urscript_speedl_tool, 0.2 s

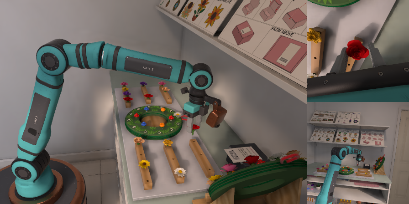R 189 559 865, 0 100 -1, 71 1 70, 45. Base. Camera 1499, 2 46 89, 100 -4 0

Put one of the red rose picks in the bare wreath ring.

speedl(in_tool([0.211, 0.087, -0.036, 0.00, 0.00, 0.00]), a=5)
rq_move(167)
set_base([0.000, 0.000, 0.00])
